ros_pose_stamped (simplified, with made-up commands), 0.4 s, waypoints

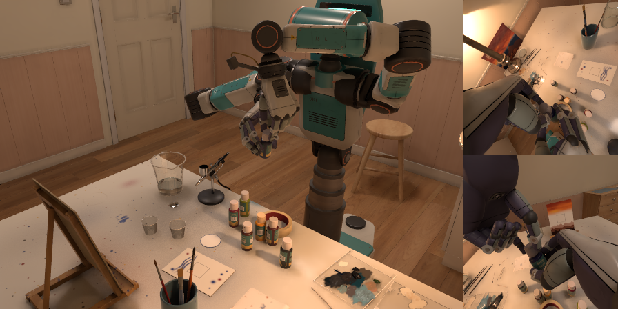R 550 96 993, 29 72 -64, 93 -36 1, 22, tips 17 30 122, 20 67 123, 4 66 123, -12 64 120, -28 63 107. L 558 108 1034, -17 -31 -94, -32 -88 35, 2, tips 18 -31 122, 16 -63 122, 7 -33 70, -8 -29 64, -17 -31 57. Camera 1258 627 1398, -66 -61 -44, -68 74 0
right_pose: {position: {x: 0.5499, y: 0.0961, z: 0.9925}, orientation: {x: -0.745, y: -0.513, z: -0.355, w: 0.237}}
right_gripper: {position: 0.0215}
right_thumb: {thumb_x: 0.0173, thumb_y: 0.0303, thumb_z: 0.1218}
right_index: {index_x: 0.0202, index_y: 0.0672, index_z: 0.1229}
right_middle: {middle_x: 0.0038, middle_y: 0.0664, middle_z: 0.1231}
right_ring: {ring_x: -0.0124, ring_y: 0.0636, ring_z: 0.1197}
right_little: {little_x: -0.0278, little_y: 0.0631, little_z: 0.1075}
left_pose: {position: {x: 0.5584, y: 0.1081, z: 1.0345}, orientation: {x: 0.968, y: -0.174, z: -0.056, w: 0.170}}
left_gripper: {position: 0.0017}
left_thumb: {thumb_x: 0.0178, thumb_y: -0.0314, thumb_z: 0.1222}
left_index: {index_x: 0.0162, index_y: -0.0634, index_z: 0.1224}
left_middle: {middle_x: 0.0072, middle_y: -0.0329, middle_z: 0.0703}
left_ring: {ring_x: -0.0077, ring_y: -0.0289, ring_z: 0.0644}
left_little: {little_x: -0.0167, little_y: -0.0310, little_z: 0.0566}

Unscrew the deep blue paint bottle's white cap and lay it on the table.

right_pose: {position: {x: 0.5505, y: 0.0957, z: 0.9929}, orientation: {x: -0.746, y: -0.512, z: -0.354, w: 0.235}}
right_gripper: {position: 0.0069}
right_thumb: {thumb_x: 0.0158, thumb_y: 0.0476, thumb_z: 0.1158}
right_index: {index_x: 0.0201, index_y: 0.0566, index_z: 0.1210}
right_middle: {middle_x: 0.0043, middle_y: 0.0616, middle_z: 0.1210}
right_ring: {ring_x: -0.0127, ring_y: 0.0615, ring_z: 0.1189}
right_little: {little_x: -0.0269, little_y: 0.0632, little_z: 0.1075}
left_pose: {position: {x: 0.5612, y: 0.1139, z: 1.0498}, orientation: {x: 0.969, y: -0.170, z: -0.057, w: 0.169}}
left_gripper: {position: 0.0000}
left_thumb: {thumb_x: 0.0196, thumb_y: -0.0501, thumb_z: 0.1151}
left_index: {index_x: 0.0182, index_y: -0.0464, index_z: 0.1180}
left_middle: {middle_x: 0.0071, middle_y: -0.0325, middle_z: 0.0708}
left_ring: {ring_x: -0.0082, ring_y: -0.0283, ring_z: 0.0636}
left_little: {little_x: -0.0162, little_y: -0.0311, little_z: 0.0576}
